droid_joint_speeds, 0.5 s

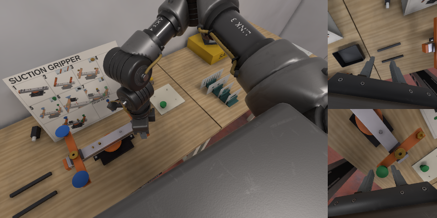R joints 98 12 -111 127 -70 -5 138, 377 -105 995, 0 0 -100, 90 -43 0, 48. L joints 117 51 -128 116 -69 8 -58, 460 381 1056, 0 0 -100, -47 -88 0, 43. Torso joints 835. Base. Head -30 56. Camera 112 -35 1518, 48 -28 -83, -50 -86 0

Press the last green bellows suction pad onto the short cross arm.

[0.09, 0.31, 0.01, -0.11, -0.02, 0.14, -0.42, 0.56, 0.00, -0.01, 0.00, -0.01, 0.00, 0.00, 0.00, 0.61, 0.000, 0.000, 0.000, 0.000, 0.00, 0.00]
